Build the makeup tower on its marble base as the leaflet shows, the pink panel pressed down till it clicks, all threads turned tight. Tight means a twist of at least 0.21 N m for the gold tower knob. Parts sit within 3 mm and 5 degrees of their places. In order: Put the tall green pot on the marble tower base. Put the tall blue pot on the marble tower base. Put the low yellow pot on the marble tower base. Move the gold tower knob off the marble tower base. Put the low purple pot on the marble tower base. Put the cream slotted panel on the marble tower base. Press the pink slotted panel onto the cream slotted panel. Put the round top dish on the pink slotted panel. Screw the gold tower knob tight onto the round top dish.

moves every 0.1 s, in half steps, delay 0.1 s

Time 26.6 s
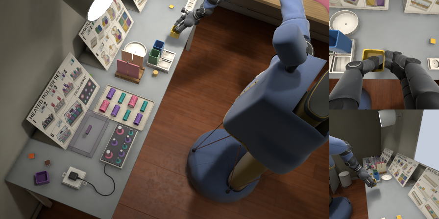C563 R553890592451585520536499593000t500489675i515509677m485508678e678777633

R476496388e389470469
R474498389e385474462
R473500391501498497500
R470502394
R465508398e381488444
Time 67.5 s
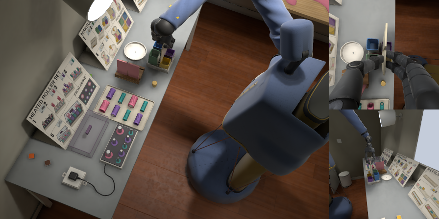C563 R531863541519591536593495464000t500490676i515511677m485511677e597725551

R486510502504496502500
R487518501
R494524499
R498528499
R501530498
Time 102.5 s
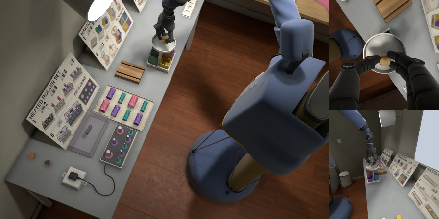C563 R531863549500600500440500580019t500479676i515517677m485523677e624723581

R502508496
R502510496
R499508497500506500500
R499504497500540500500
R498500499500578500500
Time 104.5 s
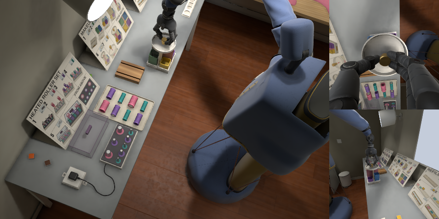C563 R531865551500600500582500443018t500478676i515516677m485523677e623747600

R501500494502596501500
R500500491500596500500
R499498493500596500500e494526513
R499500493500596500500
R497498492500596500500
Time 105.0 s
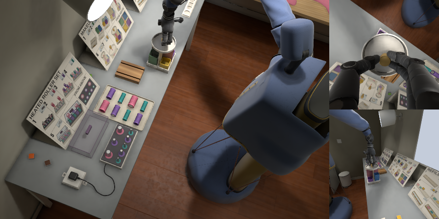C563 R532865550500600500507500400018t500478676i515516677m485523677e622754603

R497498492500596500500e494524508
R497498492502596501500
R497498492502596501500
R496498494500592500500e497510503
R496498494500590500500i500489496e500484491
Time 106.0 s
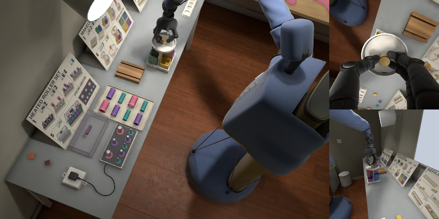C563 R531865549500600500401500510018t500478676i515516677m485522677e621760606

R497498497502546501500
hold
hold
R499498497500502500500t500517493i500491497m500487495e501496498
R499498497500504500500t500507498i500496499m500494499e503482493
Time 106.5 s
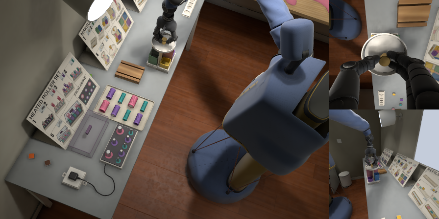C563 R531865549500600500408500539019t500478676i515516677m485522677e620762606

Rt500499500i500501500m500501500e504478491
R499498497500492500500t500498500i500502500m500502500
R501498498500472500500t500497500i500503500m500503500
R501498498500452500500t500497500i500504500m500504500
R503498499500428500500t500494500i500511500m500506500
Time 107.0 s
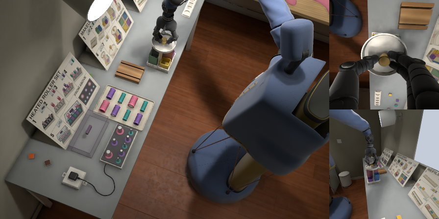C563 R531865549500600500404500527025t500474676i515518677m485525677e621758605

R503498499500410500500t500494500m500504500
R501496498500402500500t500497500e502484495
R501496498500400500500i500503501m500500501
R501498498500400500500e502480490
R501498498500400500500
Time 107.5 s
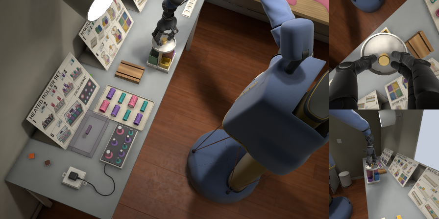C563 R531866549500600500416500445038t500469676i515529678m485530678e622754603

R500496500500400500500e503478488
R500498500500402500500
R500498500500402500500e501478487
R501498498500400500500
R501496498500400500500
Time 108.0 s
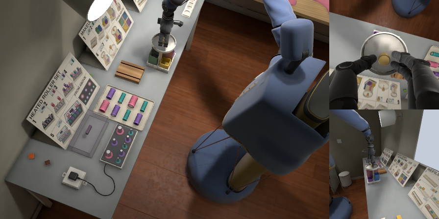C563 R531866550500600500494500400038t500469676i515529678m485529678e622747600

R499496497500400500500e500478485
R498498499500402500500
R497498497500402500500e500474480
R499498497500400500500
R499496497500400500500
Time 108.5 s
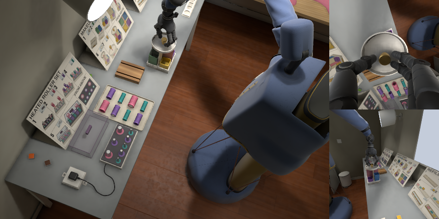C563 R531866550500600500576500435038t500469676i515529678m485529678e623740595

R499496497499400502500e500476480
R499498497499402502500
R500496496500402500500
R500498496500400500500e495476476
R498498495500400500500
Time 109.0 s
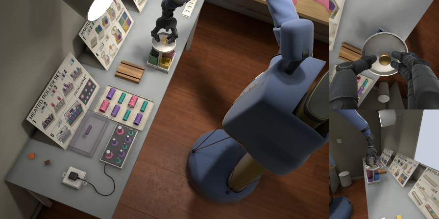C563 R530865550500600500598500522038t500469676i515529678m485529678e623733589

R500496496500402500500e499474473
R502498496500402500500
R500496496499400502500e499474473
R500498496497400501500
R502496496500400500500
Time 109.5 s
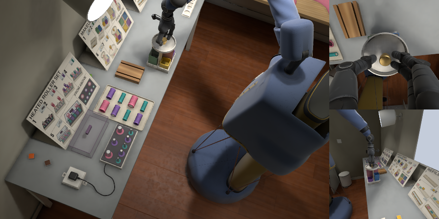C563 R530865549500600500540500592038t500469676i515529678m485529678e622725581

R502498495500400500500e495476467
R502496495500400500500
R502498496500400500500
R502498496500428500500
R501498498500468500500
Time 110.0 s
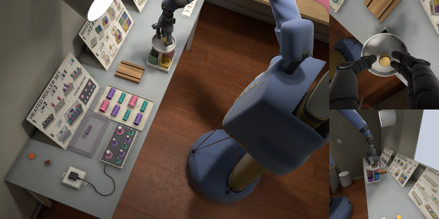C563 R531866549500600501452499588038t500469676i515529678m485529678e622717572

hold
R501498498
hold
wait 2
R502496496
hold
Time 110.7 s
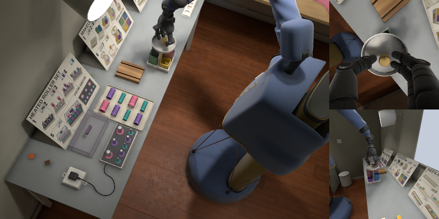C563 R531865549500600500446500584038t500469676i515529678m485529678e622716571

hold
R500498496t500501500i500498500m500498500
Rt500510500i500489500m500489500
Rt500512500i500488500m500488500
Rt500511500i500494500m500494500
Rt500501500m500496499
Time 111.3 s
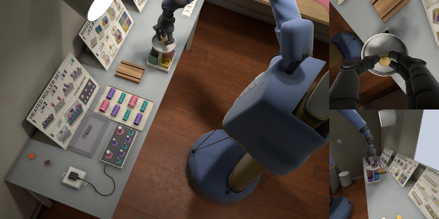C563 R531865549500600500446500584022t500477677i515520679m485524679e622716570

Rt500508496i500494497m500490496
Rt500512495i500490496m500486495
R501498498500512500500t500512495
R499498497500528500500t500513495i500492497m500486495e500530539
R499498497500554500500e501564577
R499498497500580500500t500514494i500492497m500485494
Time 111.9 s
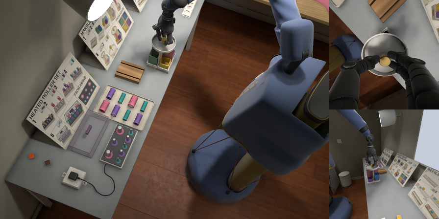C563 R531865549500600500455500589020t500478676i515518677m485523679e622719574

R499498497500596500500t500516493i500490496m500483493
R500498496500600500500t500519492i500489496m500482493
R502498496500600500500t500519492i500488496m500481493
R501496498500600500500m500480493
R502496496500600500500
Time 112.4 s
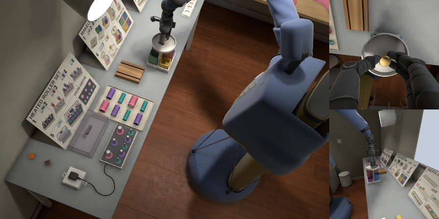C563 R530866549500600500536500593019t500479676i515517677m485523678e623731587

R502496496501600498500e495532522
R502496496501602498500
R502496495502602501500e496530523
R502496495502600501500
R503496493500600500500e497530521
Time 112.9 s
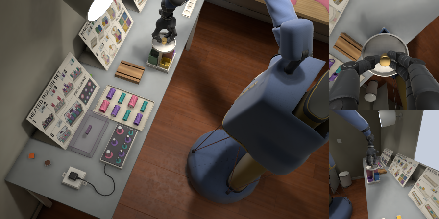C563 R530866550500600500596500527019t500479676i515517677m485523678e623739594

R502498495500600500500e498530519
R503496493500594500500e500518511
R502496495500590500500e499512508
R501496492500592500500
R501496492500596500500e497526516
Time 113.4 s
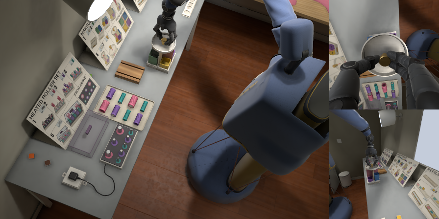C563 R531866550500600500581500442019t500478676i515517677m485522678e623744597

R501498494500598500500e497528516
R499496493500600500500
R499496493500600500500e495530515
R499496493500600500500
R497496492502600501500e498526514
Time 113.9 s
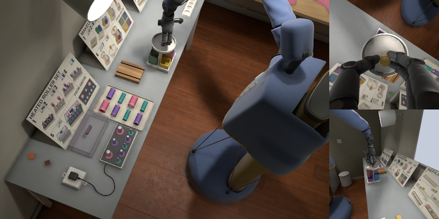C563 R532866550500600500504500400019t500478676i515517677m485522678e622750601

R497496492502598501500
R497496492500596500500e495524511
R496496494499596502500
R496496494502596501500i500491496m500482493e496522509
R496494494500596500500
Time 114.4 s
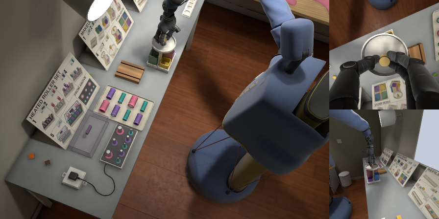C563 R532866549500600500424500435019t500478676i515516677m485522678e622756605

R494494493500596500500e495520506
R495494496500594500500e495520506
R495494496502590501500e497506501
R495494496502572501500e501482492
R497494497502538501500
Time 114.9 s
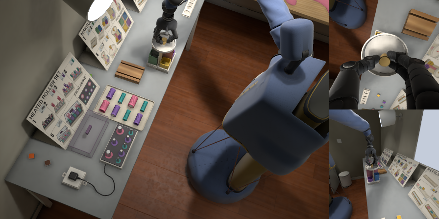C563 R531866549500600500401500516019t500478676i515516677m485522678e620760606

hold
hold
R499494497499502502500t500517493i500493498m500485495e503490497
R499494497500504500500t500507498i500497499m500494498e503480493
R499494497500500500500t500499500i500501500m500501500e501486494
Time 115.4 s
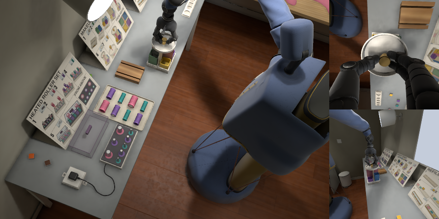C563 R531866549500600500406500533019t500478676i515516677m485522678e621757604

R499496497500492500500t500498500i500502500m500502500
R499496497500474500500t500497500i500503500m500503500
R501496498500452500500t500497500i500504500m500504500
R501496498500428500500t500494500i500510501m500506500e505484494
R503498499500410500500t500494500m500504500
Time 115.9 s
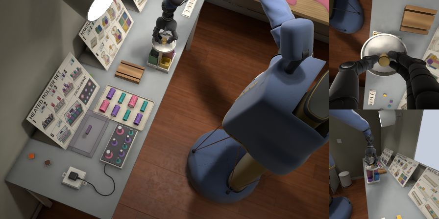C563 R531866549500600500401500516027t500473677i515520677m485526678e621754603

R501496498500402500500t500497500i500507501e504480491
R503498499500402500500
R501498498500402500500t500501500i500502500e505478489
R501498498500402500500
R501496498500402500500e504476486
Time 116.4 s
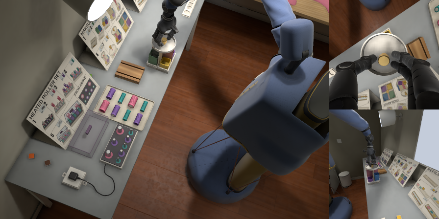C563 R531866549500600500425500434038t500469677i515529678m485530679e622748600

R500496500500402500500
R500496500500400500500e502476486
R499498497500400500500
R499498497500402500500e501476483
R499498497500402500500
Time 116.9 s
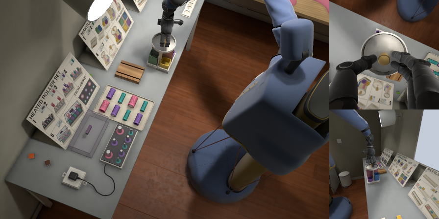C563 R531865550500600501508500400038t500469677i515529678m485530679e623741595

R498496499500402500500e500476480
R499496497500402500500
R499498497500402500500e498476479
R498498499500402500500
R497498497500402500500e497476477
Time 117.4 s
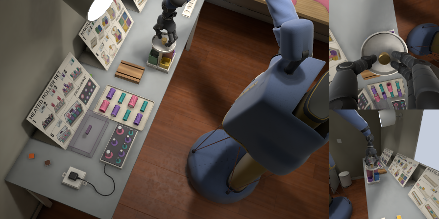C563 R531866550500600501584500446038t500469677i515529678m485530679e623733589

R498496495500402500500
R500496496498402499500e498474475
R500498496498402499500
R499498497499402502500e497474472
R500498496499400502500
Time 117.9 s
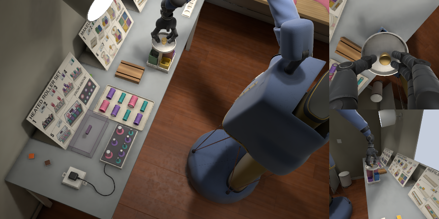C563 R530866549501600500594499534038t500469677i515529678m485530679e622726582

R502496496500398500500
R502498495500396500500e496476465
R500496496500396500500
R502496495500396500500
R502496496500398500500e496476465
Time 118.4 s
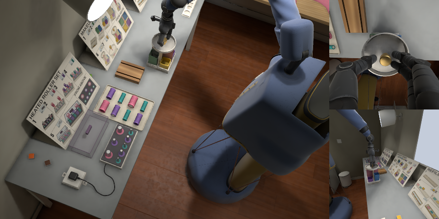C563 R530866549500600501526499596038t500469677i515529678m485530679e621718572

R503498497498398499500
R502498496498404499500
R502498496499438502500e495488478
hold
hold
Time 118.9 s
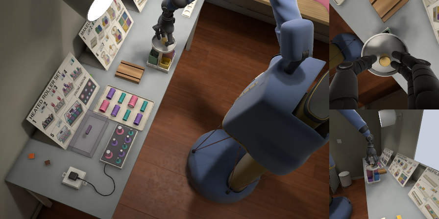C563 R531866549500600500446500584038t500469677i515529678m485530679e621712563

hold
hold
hold
Rt500508500i500491500m500490500
Rt500512500i500488500m500487500
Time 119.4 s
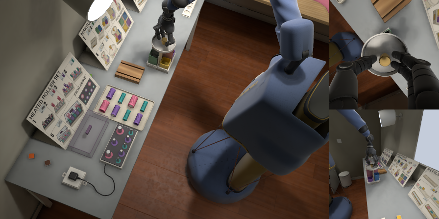C563 R531866549500600500445500584037t500470677i515529678m485529679e621711563

Rt500505500i500496500m500496499
Rt500503499i500498499m500496498
Rt500509496i500495497m500491496
Rt500516493i500489496m500485495
R499498497500508500500t500516493i500490496m500485495e497514516
R499498497500522500500t500515494i500491497m500485495e498522530
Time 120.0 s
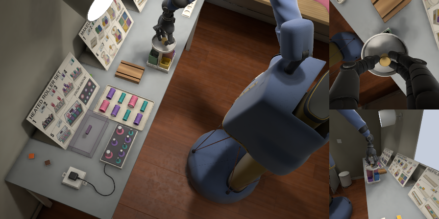C563 R531866549500600500445500584021t500478676i515519677m485523678e621711563

R499498497500548500500t500513496i500493498m500486496
R499498497500578500500
R499498497500598500500t500514495i500493498
R499498497501604498500t500516494i500490497m500484495
R501498498501604498500t500518493i500489496m500482494e497532536
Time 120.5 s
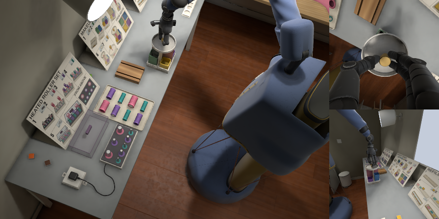C563 R530866549499600500496500600020t500478676i515519677m485523678e622717572

R501498498500604500500t500519492i500488496m500481493
R502498496502602501500e500532535
R502498496500600500500
R502498495500600500500e497532531
R502496495500600500500
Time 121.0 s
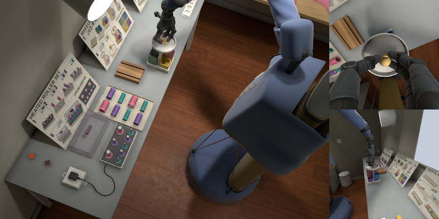C563 R530866550500600500580500560020t500479676i515519677m485523678e622725582

R502496495500600500500
R504498495500598500500e497532527
R502498495500598500500
R501496492500598500500
R503498493501600498500e496532523
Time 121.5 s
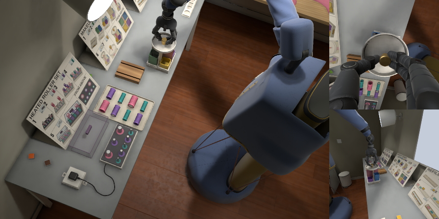C563 R531866550500600500596500472020t500478676i515518677m485523678e623733589

R503498493501600498500e495528520
R501496492500598500500e497530521
R500498491500598500500e496532523
R501498494500598500500e495532520
R499498493500598500500
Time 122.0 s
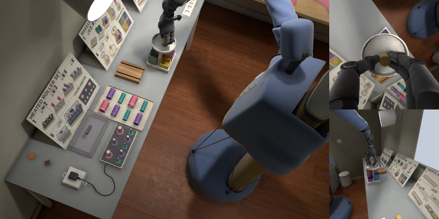C563 R531866550500600500536500407020t500478676i515518677m485523678e623740595

R497496492500598500500
R497496492500600500500e495528515
R497498492500600500500
R498496490502598501500e494526513
R497496492502598501500e494526513
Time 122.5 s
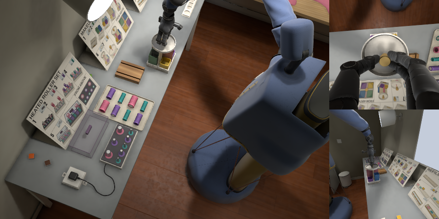C563 R532866550500600500447500415020t500478676i515518677m485522678e623748600

R497496492500598500500
R496496494500600500500e496526514
R496496494500600500500
R496496494502598501500e495524511
R495494496502580501500
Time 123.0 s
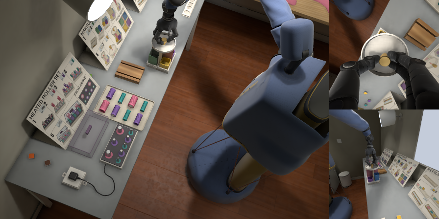C563 R532866549501600500400501492020t500478676i515517677m485522678e621754603

R497496497500542500500
hold
hold
R497494497502502501500t500516494i500492497m500486496e502488495
R497494497502504501500t500506498i500497499m500495499e502480490
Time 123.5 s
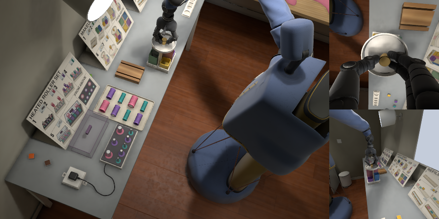C563 R531866549500600500404500529020t500478676i515517677m485522678e621757604

R497496497500500500500t500499500i500501500m500501500e502478490
R499496497500490500500t500498500i500502500m500502500e504478491
R499496497500472500500t500498500i500503500m500503500e504480491
R502496496500450500500t500497500i500504500m500504500
R502496496500428500500t500494500i500508501m500505500
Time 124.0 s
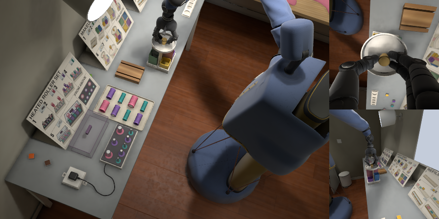C563 R531866549500600500402500522025t500474677i515519677m485524679e621751601

R503498499500410500500i500508501e504482491
R503498499500402500500t500498500
R501498498500402500500e503478488
R501498498500406500500
R501496498500410500500i500501501
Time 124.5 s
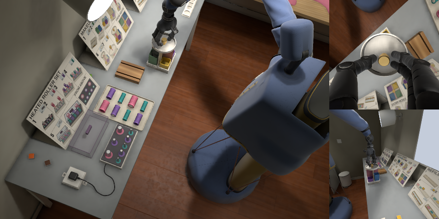C563 R531866549500600501417500445037t500469677i515528678m485529679e622745598

R500498500500412500500i500501500
R500496500500408500500i500501500
R500498500500404500500
R499498497500402500500
R499498497500400500500e499478482
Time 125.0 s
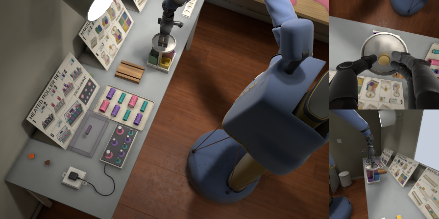C563 R531866550500600500488500401037t500469677i515529678m485529679e623741595

R498496499500400500500
R499496497500402500500e498474479
R499498497500402500500
R498496499500402500500e499476478
R499498497500402500500
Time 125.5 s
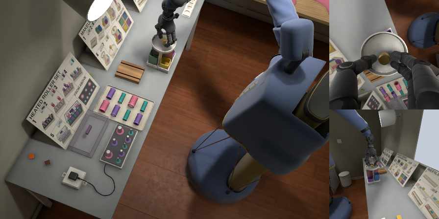C563 R531866550500600500572500431037t500469677i515529678m485529679e623733590

R497496497500402500500e496474474
R498496495500402500500
R500498496500402500500e497474472
R502498496500400500500
R499496497500400500500e498476471
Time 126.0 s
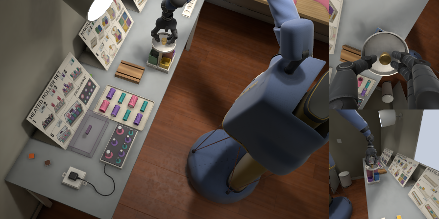C563 R530866550500600501599500515037t500469677i515529678m485529679e622726582

R499496497500432500500
R500498496498472499500
hold
R501498498
Rt500503500i500497500m500496500
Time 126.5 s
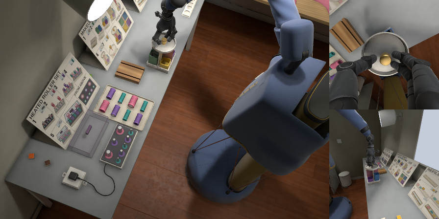C563 R530866549501600500579500561037t500469677i515529678m485529679e622722577

Rt500511500i500489500m500488500
Rt500512500i500488500
Rt500504499i500497499m500496499
Rt500507496i500496497m500492496
Rt500515492i500490495m500486493
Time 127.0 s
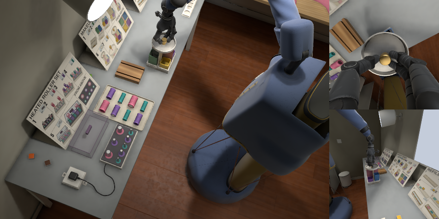C563 R530866549500600500579500561023t500477677i515522679m485523680e622722578

R499498497502502501500t500518492i500488495m500484493
R499500497502514501500t500519493i500486496m500483494e498518519
R501504498500528500500t500518493i500487496e497538540
R500504500500556500500m500482494
R501504498500582500500
